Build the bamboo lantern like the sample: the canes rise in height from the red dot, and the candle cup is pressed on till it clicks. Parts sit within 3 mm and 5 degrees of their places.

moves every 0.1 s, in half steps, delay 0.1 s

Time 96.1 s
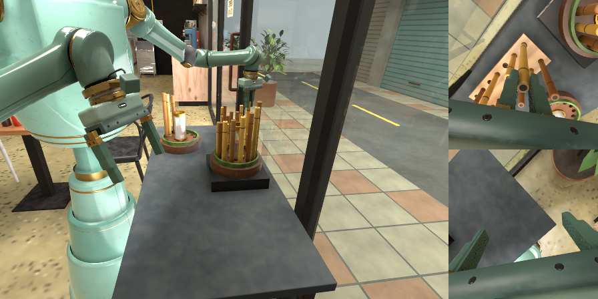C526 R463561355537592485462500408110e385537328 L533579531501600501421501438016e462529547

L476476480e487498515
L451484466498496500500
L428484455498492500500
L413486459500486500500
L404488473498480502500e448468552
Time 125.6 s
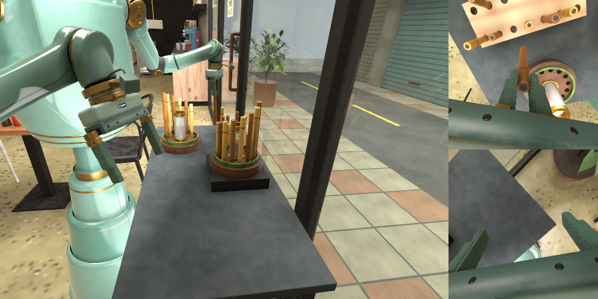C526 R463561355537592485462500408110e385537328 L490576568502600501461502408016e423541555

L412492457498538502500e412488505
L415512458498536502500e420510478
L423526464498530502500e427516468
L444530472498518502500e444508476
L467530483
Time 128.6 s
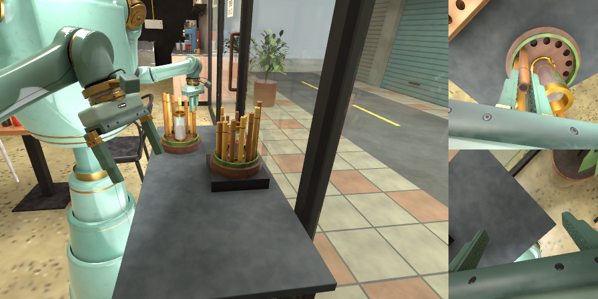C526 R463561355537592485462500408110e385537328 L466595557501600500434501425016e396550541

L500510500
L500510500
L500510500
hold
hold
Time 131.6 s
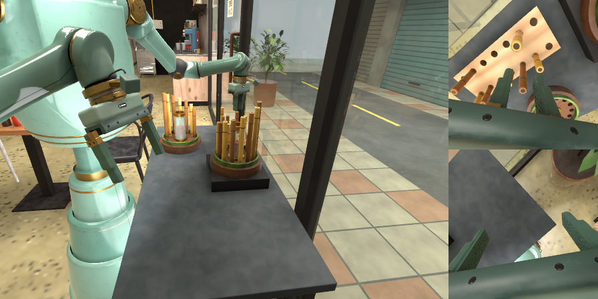C526 R463561355537592485462500408110e385537328 L524589545500600500434500425031e450542543

L539512489
L519510492
hold
hold
hold
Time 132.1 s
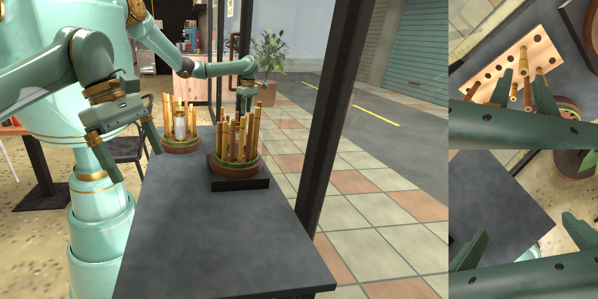C526 R463561355537592485462500408110e385537328 L531591543501600500433501425031e459540538

L500514498500500500500
L500528498
L500538500
L500538502
L500530500
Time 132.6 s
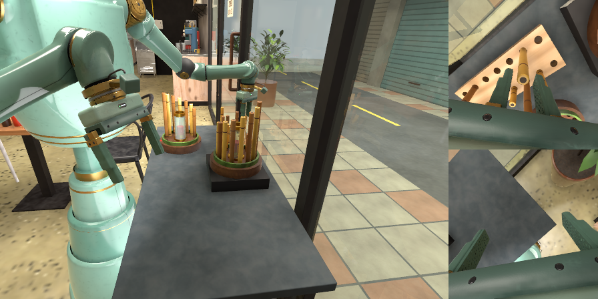C526 R463561355537592485462500408110e385537328 L532598543500600500433500425031e459541537

L500520498
hold
L498502500
hold
L500498500500500500469
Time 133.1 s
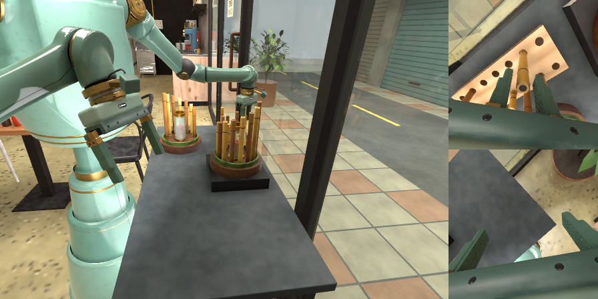C526 R463561355537592485462500408110e385537328 L531601543500600500433501425031e459541536

L500498500
hold
hold
L500496500
L500476500
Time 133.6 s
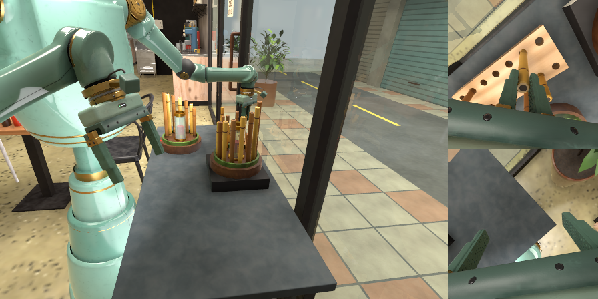C526 R463561355537592485462500408110e385537328 L531601543500600500433501425016e459541536

L500454500
L498446500
L498448500
L492462495
L481474485
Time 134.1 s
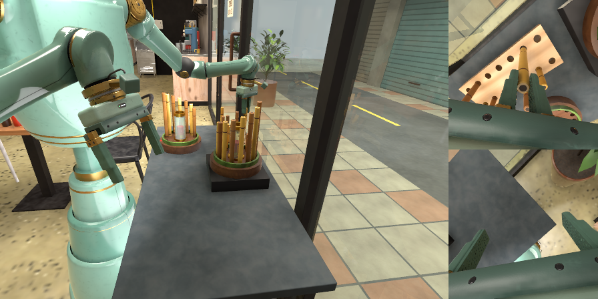C526 R463561355537592485462500408110e385537328 L531590543501600501433501425016e459540538

L455482467500504500500
L430484455500510500500e441530513
L410488457498514502500e427528520
L401488466498516502500e422516530
L397490486498518502500e413506537
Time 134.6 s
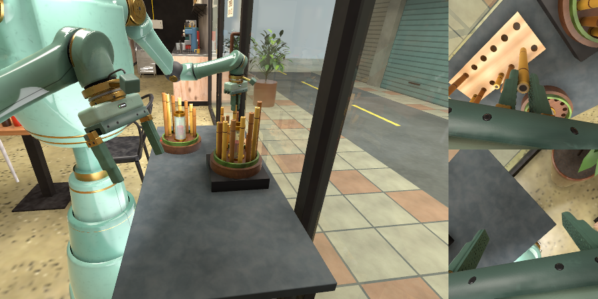C526 R463561355537592485462500408110e385537328 L515585534502600501428502431016e446545542

L394492506498520502500e409500537
L396494526500520504500e404496531
L399494538500520504500e404496524
L401496544500518502500e401496512
L403498544500518502500e400496500
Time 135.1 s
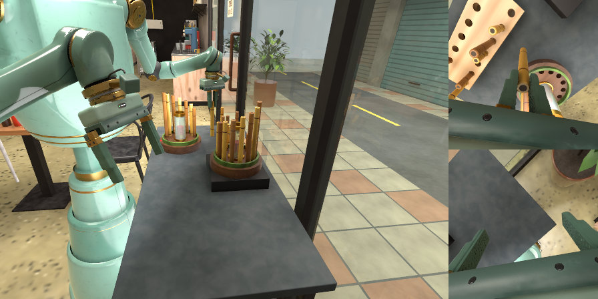C526 R463561355537592485462500408110e385537328 L488583539501600500417501445016e421546550

L411498541500514502500e409496491
L423500536500510502500e423498484
L444504526e444502482
L465510517
L483524507
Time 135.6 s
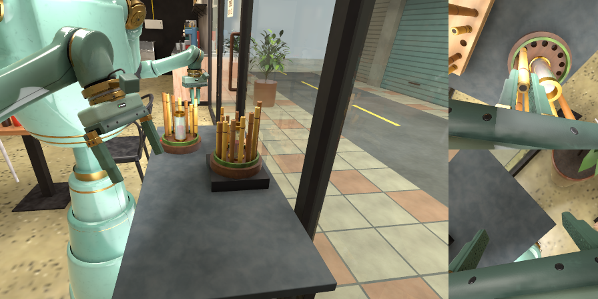C526 R463561355537592485462500408110e385537328 L469583548501600500412501453016e399546547

L494536502
L500534500
L500524500
L500512500
hold
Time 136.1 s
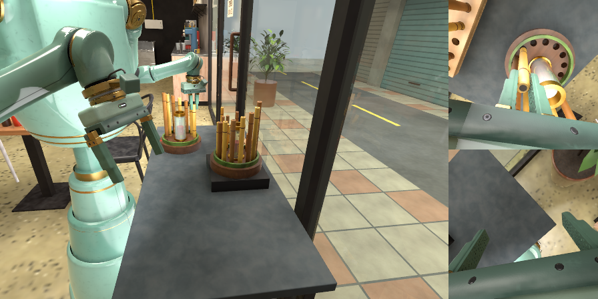C526 R463561355537592485462500408110e385537328 L467591548500600500412500453016e396550541

hold
hold
L500502500
L500504500e501508490
L500506500
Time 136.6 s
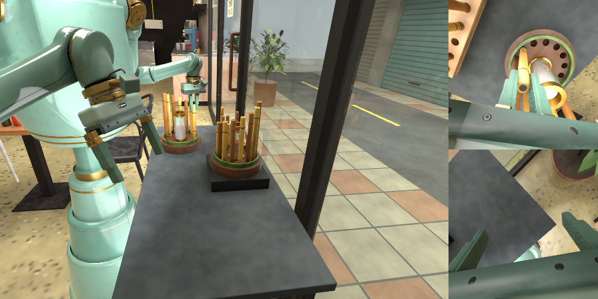C526 R463561355537592485462500408110e385537328 L467591548501600500412501453016e396551540

L500508500
L500510500
L500510500
L500510500
L500510500
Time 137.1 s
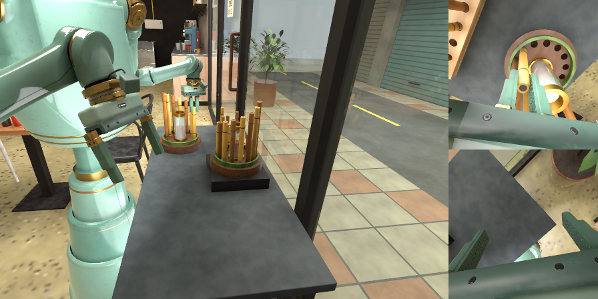C526 R463561355537592485462500408110e385537328 L467594548501600500412501452016e397552537

L500510500
L500510500
L498510500
L498510500
L500510500
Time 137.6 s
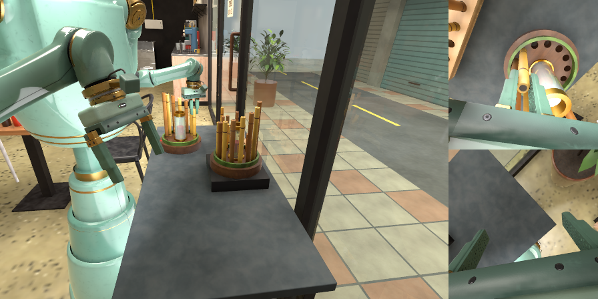C526 R463561355537592485462500408110e385537328 L467597548501600500412501453016e397553536

L500510500
L500510500
L500510500
L500510500
L500510500
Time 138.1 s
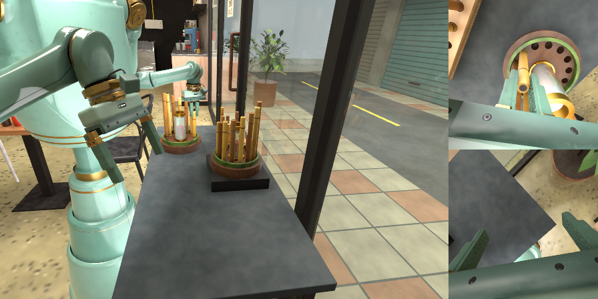C526 R463561355537592485462500408110e385537328 L468600548500600500412501453016e397554534

L500508500
hold
hold
L498500500500500500515
L498500500500500500508
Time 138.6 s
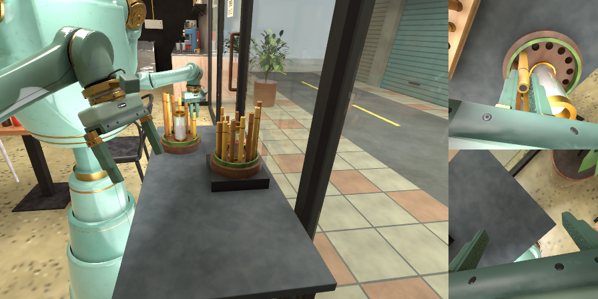C526 R463561355537592485462500408110e385537328 L468601548501600500412501453016e397554534

hold
hold
L500494500e502502496
L500474500e502498506
L502452500e504488522
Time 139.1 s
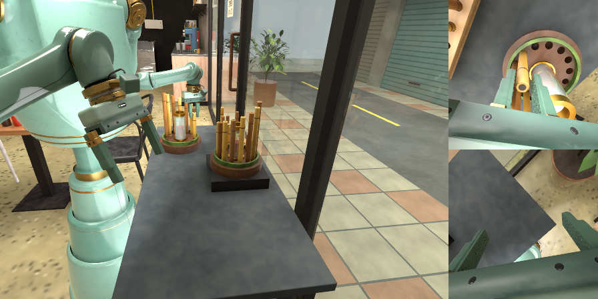C526 R463561355537592485462500408110e385537328 L467600548501600500412501453024e397555533

L504438502500498500500e507478540
L510434501500494500507e512470553
L520442502500482500500e523468560
L532454504498470500500e535468558
L544470505498464500500e546474547
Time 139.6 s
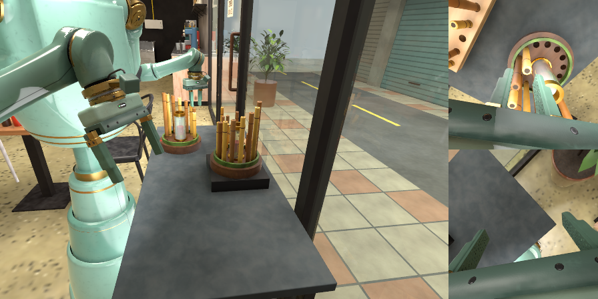C526 R463561355537592485462500408110e385537328 L471585549501600501417501444031e399549544

L552484504500462500500e555482532
L557496506500462500500e558490520
L557502506500464500500e557496510
L557504506500464500500e555498506
L557504506500464498500e554498502
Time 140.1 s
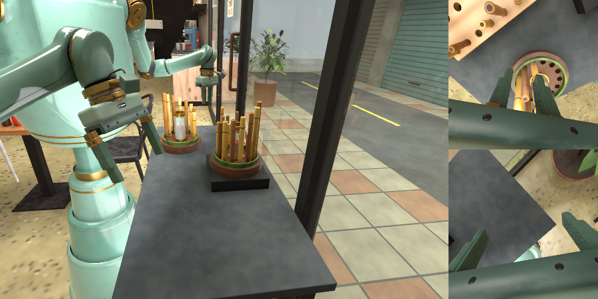C526 R463561355537592485462500408110e385537328 L485582550500600501441500420031e413545552

L557502506500462498500e554496502
L557500506500462498500e554494500
L557498506500464498500e554494498
L557500506500464498500e554494494
L552514504500464498500e549502484
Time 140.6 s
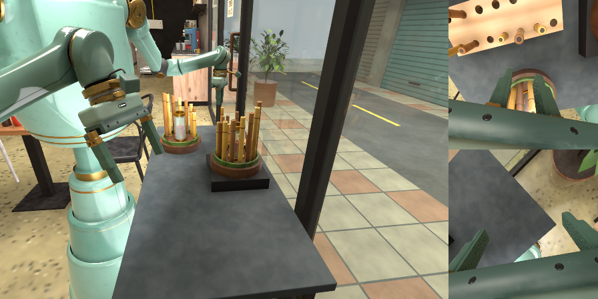C526 R463561355537592485462500408110e385537328 L500583551500600500472500404031e428543552

L544528503500466500500
L530542502500472500500
L518548501500482498500
L508540499500492498500
L502526500
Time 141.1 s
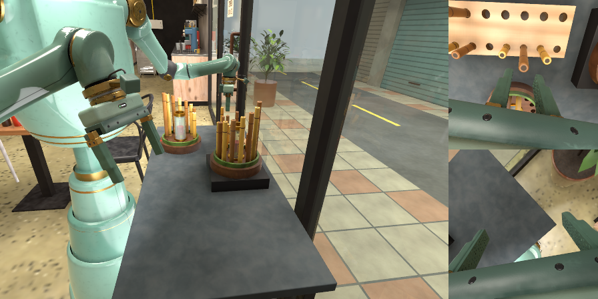C526 R463561355537592485462500408110e385537328 L510592552500600500496500400031e438545547

L498514500
hold
hold
hold
L500514498
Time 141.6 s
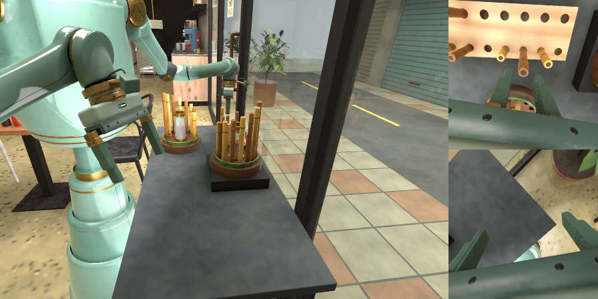C526 R463561355537592485462500408110e385537328 L510595552500600500496500400031e437546546

L502528498502498500500
L500538500
L500540500
L500530500
L500518500
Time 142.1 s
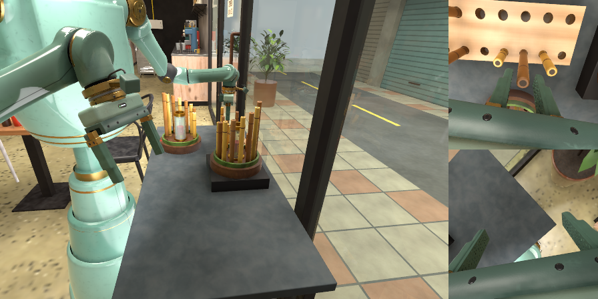C526 R463561355537592485462500408110e385537328 L510603552500600501497501400031e438547544

L500508500
hold
hold
L498500500500500500469
hold
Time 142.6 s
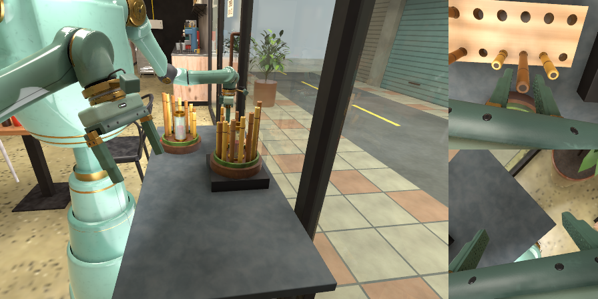C526 R463561355537592485462500408110e385537328 L510605552500600501497501400031e438548543

hold
L500498500
L500494500
L500472500e500500500
L500452500
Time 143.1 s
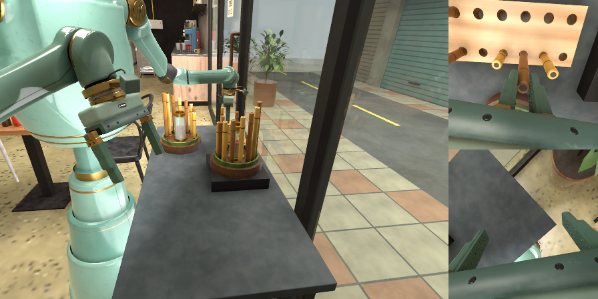C526 R463561355537592485462500408110e385537328 L510604552500600501497501400017e438548543

L500444500
L498448500
L488456497
L473462492498498500500
L455460487498486500500
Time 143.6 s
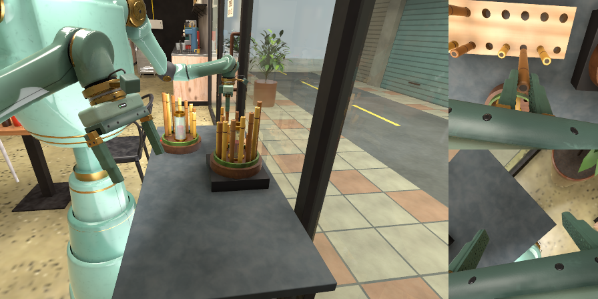C526 R463561355537592485462500408110e385537328 L508591552501600501498501400017e437546546

L438454483500472500500
L430454479500464502500
L428460479498462502500e440478533
L424470480498462502500e436482525
L420480478498462502500
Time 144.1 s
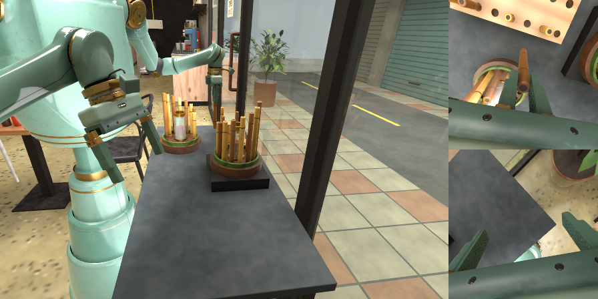C526 R463561355537592485462500408110e385537328 L492579547502600501525501403017e423542554

L418492478498460502500
L418502478498460502500e423494496
L422520480498462500500
L431536483498466500500
L449542488500478502500
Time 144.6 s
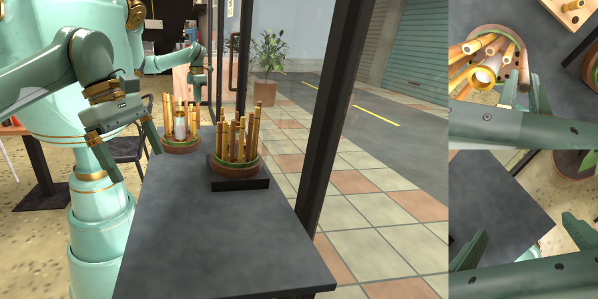C526 R463561355537592485462500408110e385537328 L471580541501600500557499418017e402541554

L467540492
L484542497e478530454
L494542500
L498536500
L500526500
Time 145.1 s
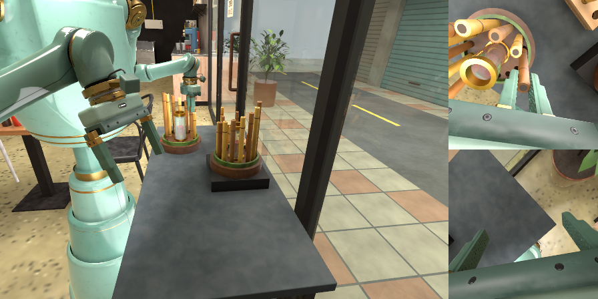C526 R463561355537592485462500408110e385537328 L464592540500600500562500421017e393548542

L500512500
L500504500
hold
hold
hold
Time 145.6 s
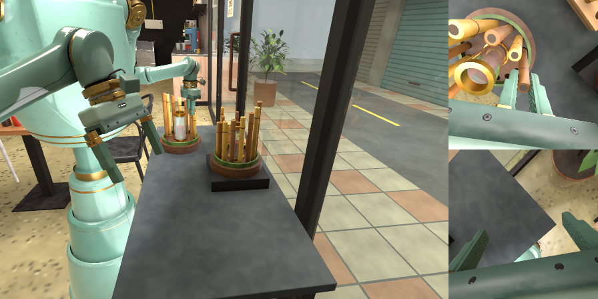C526 R463561355537592485462500408110e385537328 L465594540500600500562500421017e393550539

L500502500
L500504500
L500508500
L500510500
L500510500
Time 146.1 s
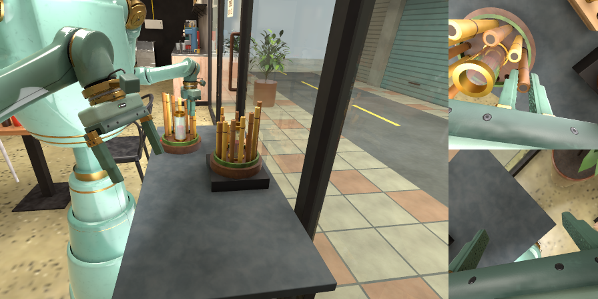C526 R463561355537592485462500408110e385537328 L465596540500600500562500421017e393550539

L500508500
L500510500
L500510500
L500510500e499508486
L498510498e499508486
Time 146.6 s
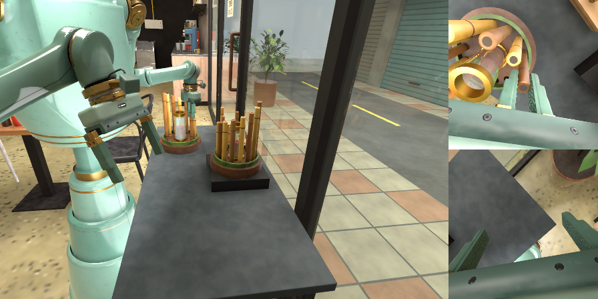C526 R463561355537592485462500408110e385537328 L465598540500600500562500421017e393551537

L498510500
L500510500
L500510500
L500510500
L500510500
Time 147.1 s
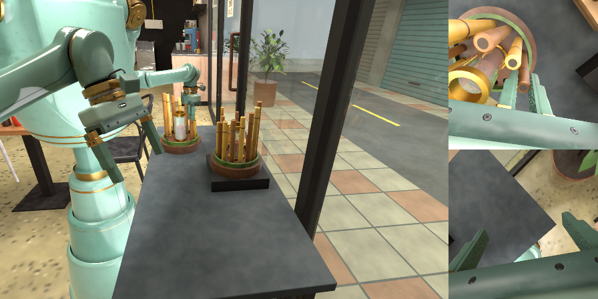C526 R463561355537592485462500408110e385537328 L465601540500600500562500421017e392552535

L500510500
L500510500
L500508500
hold
hold
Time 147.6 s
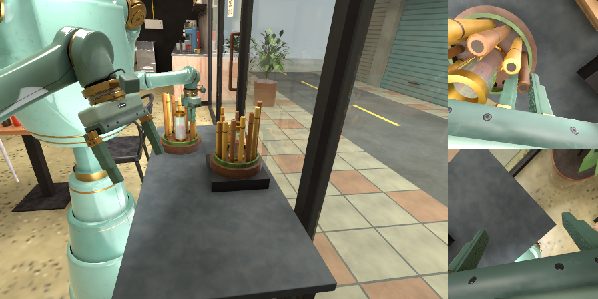C526 R463561355537592485462500408110e385537328 L465604540500600500562500421017e392553534

hold
L498500500500500500514
L498500500500500500507
L500500500
hold
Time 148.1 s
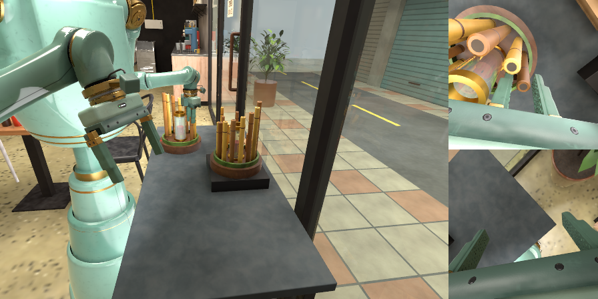C526 R463561355537592485462500408110e385537328 L465604540500600500562500421024e392553534

L500488500
L500466500
L502454502
L504458504
L515456515500500500507
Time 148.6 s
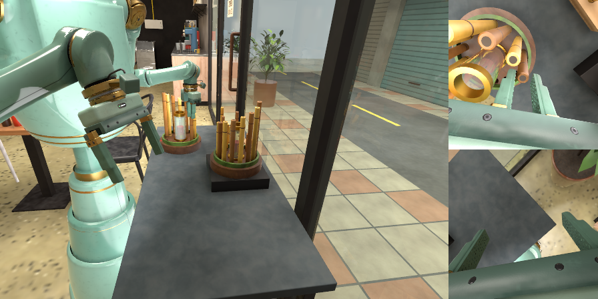C526 R463561355537592485462500408110e385537328 L465597540501600501562500421024e393551536

L532448530e538480547
L546448549e552478554
L555460564e558478550
L556478576e559482536
L555494586e560492519
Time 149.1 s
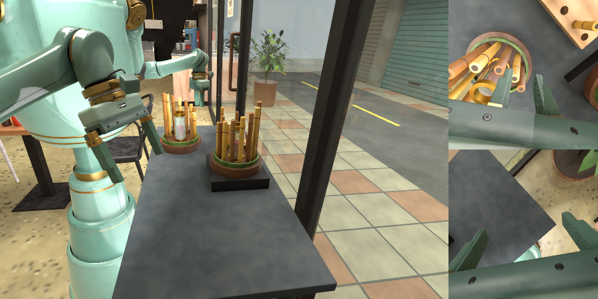C526 R463561355537592485462500408110e385537328 L476586552500600500562500421031e403546548

L553508590e561500509
L551518590e564502503
L549524590
L547526591
L547528591
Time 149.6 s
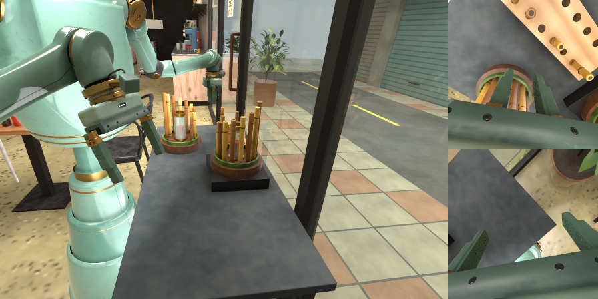C526 R463561355537592485462500408110e385537328 L490589576500600499562500421031e420544552

L547528591
L543526583502500498500
L535522567
L526520550
L516516531504500500500
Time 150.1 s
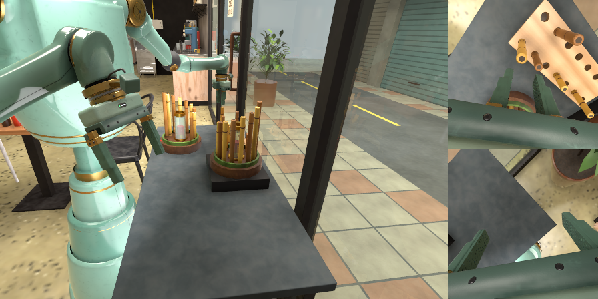C526 R463561355537592485462500408110e385537328 L501596597500600499562499422031e440535556

L507510515
hold
L500502502
hold
hold
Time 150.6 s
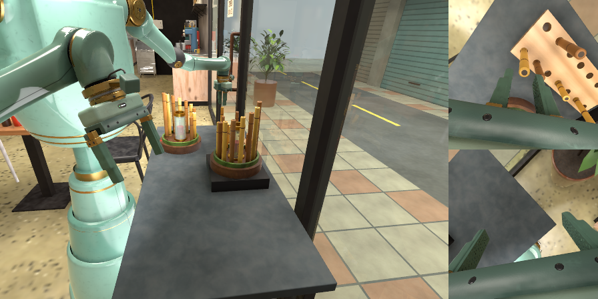C526 R463561355537592485462500408110e385537328 L502598600500600500562500422031e446532556

L500512500
L502528498
L502538498
L500540500
L498532500
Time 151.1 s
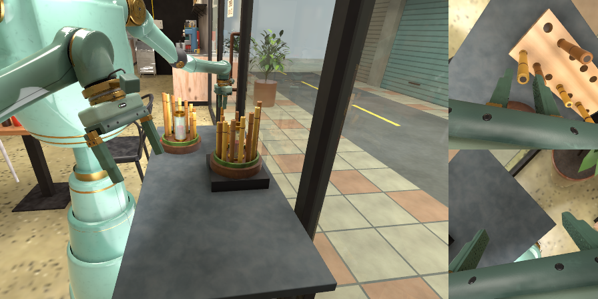C526 R463561355537592485462500408110e385537328 L503604600500600500562500422031e448532555

L500520500
L500508500
hold
hold
L500500500500500500469
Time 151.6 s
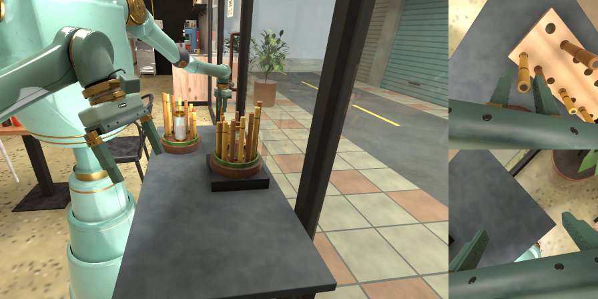C526 R463561355537592485462500408110e385537328 L503608600500600500562500422031e451531554

hold
hold
hold
L498494500
L500474500
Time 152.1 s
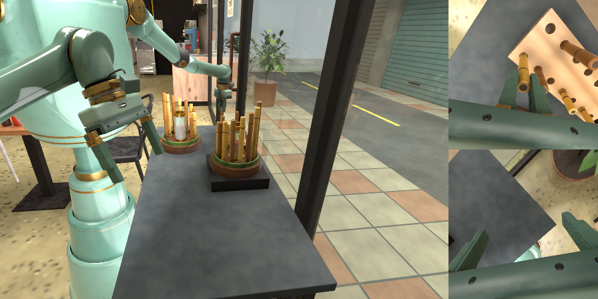C526 R463561355537592485462500408110e385537328 L503608600500600500562500422016e451531554

L500452500
L498444500
L498450496
L493464485
L484478469
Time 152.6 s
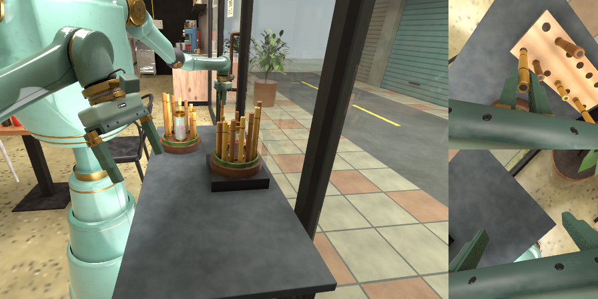C526 R463561355537592485462500408110e385537328 L502596599501600501562500422016e445532556

L469486442
L456488419
L447490406
L448492400
L452492397
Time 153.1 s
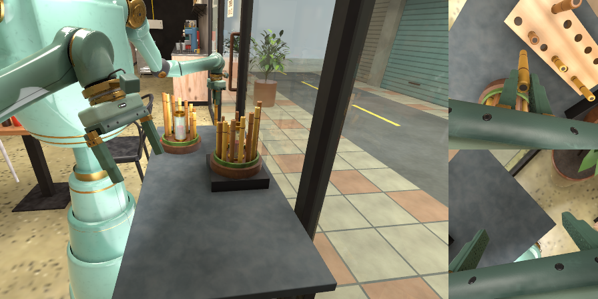C526 R463561355537592485462500408110e385537328 L492592581501600501562500422016e428543552

L456492395e440526473
L462490393e450520476
L467488390e457510485
L465490390e459506489
L458492395e459504489
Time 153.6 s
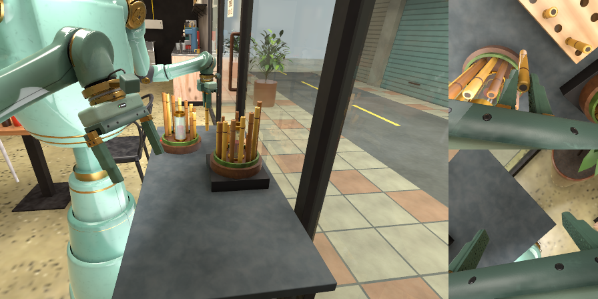C526 R463561355537592485462500408110e385537328 L482589553501600501562500422016e412549546

L445496408e449502486
L432500423e436502481
L426502452e428498475
L428504477e428496473
L443508494
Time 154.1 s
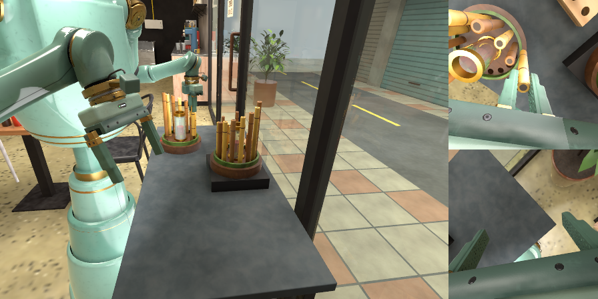C526 R463561355537592485462500408110e385537328 L466588534501600501562500422016e397550541

L462512505
L482524505
L494538502
L500536498
L500526498
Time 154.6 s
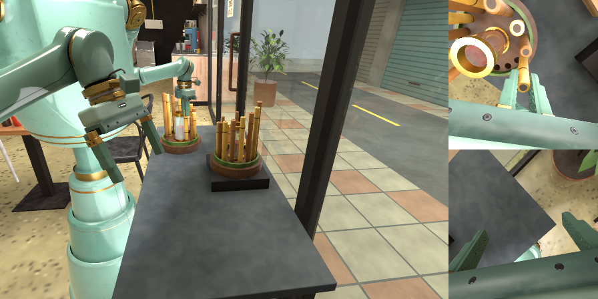C526 R463561355537592485462500408110e385537328 L459595534500600500562500422016e387550535

L500512500e497508484
hold
hold
L500500500
L500502500
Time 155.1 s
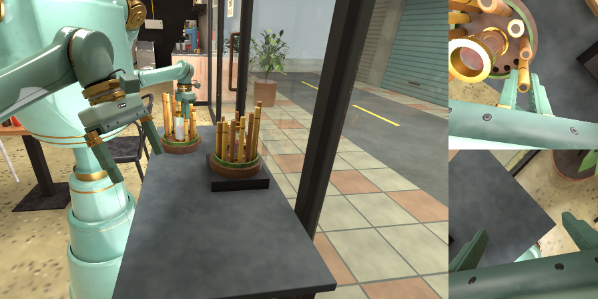C526 R463561355537592485462500408110e385537328 L459597534500600500562500422016e387552531

L500506502
L500508502
L500510500
L500510500
L498510500
